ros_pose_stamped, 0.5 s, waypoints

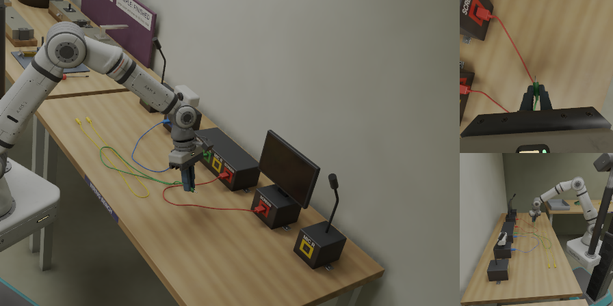R 492 376 84, 31 0 -95, -1 -100 0, 11. Base. Camera 1174 -862 1027, -37 79 -49, 84 51 20
pose: {position: {x: 0.4925, y: 0.3759, z: 0.0835}, orientation: {x: -0.988, y: 0.008, z: -0.155, w: 0.000}}
gripper: {position: 0.0110}
base: {forward: 0.0000, left: 0.0000, turn_left: 0.000}

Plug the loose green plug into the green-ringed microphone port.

pose: {position: {x: 0.3258, y: 0.4930, z: 0.0819}, orientation: {x: -0.965, y: -0.212, z: -0.151, w: 0.035}}
gripper: {position: 0.0000}
base: {forward: -0.0001, left: 0.0000, turn_left: 0.000}
